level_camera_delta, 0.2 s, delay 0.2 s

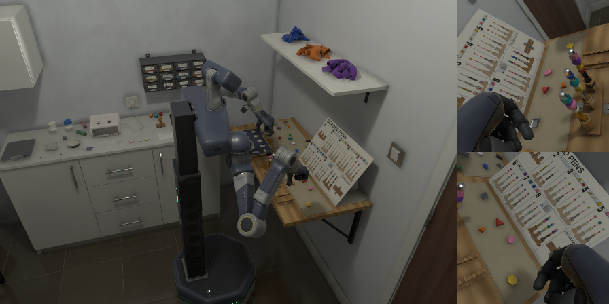R 294 995 1197, 0 100 0, 70 0 72, 13, tips 17 27 106, 18 66 108, 6 43 74, -10 40 66, -21 39 59. L 198 996 1599, 0 100 0, -83 0 56, 9, tips 17 -30 106, 18 -65 108, 6 -43 74, -10 -40 66, -22 -39 59. Base. Camera 2062, 0 57 82, 100 0 0

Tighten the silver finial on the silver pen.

done
